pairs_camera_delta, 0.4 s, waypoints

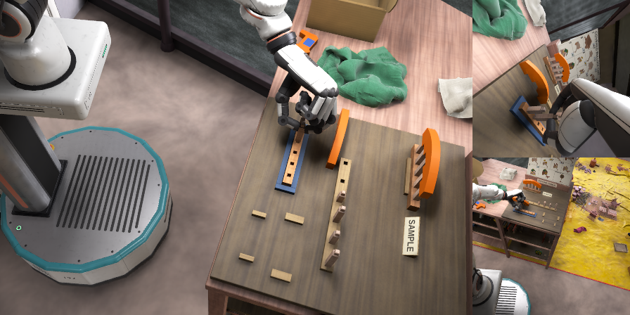R 146 -53 934, -17 92 36, 95 25 -20, 0, tips 24 51 154, 26 80 156, 9 64 89, -14 60 80, -31 59 73. Base. Camera 838, 5 -53 -84

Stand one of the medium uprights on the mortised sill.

position x=-3 y=+11 z=+16 rotation rx=+0.4 ry=+1.2 rz=+2.0 thumb thumb_x=+3 thumb_y=+18 thumb_z=-8 index index_x=+4 index_y=-17 index_z=-9 middle middle_x=+0 middle_y=-1 middle_z=+0 ring ring_x=+0 ring_y=+1 ring_z=+0 little little_x=+1 little_y=+0 little_z=+1 | base forward=+0 left=+0 turn_left=+0.0
